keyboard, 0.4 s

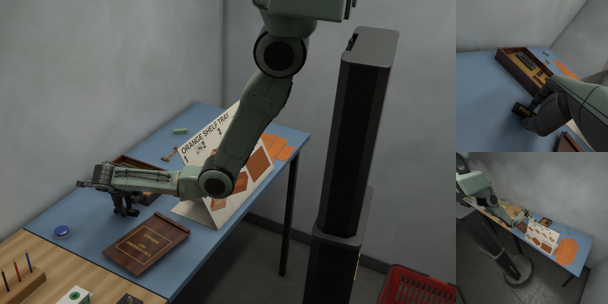R -322 1073 1312, 1 100 4, 29 -5 96, 8, tips 19 36 149, 21 74 151, 8 52 90, -13 49 79. Base. Camera 1093, 1 54 84, 100 -2 0

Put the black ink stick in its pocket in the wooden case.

> x8 thumb 1 10 -2 index 1 -9 -2 middle 0 0 -6 ring 0 0 -5
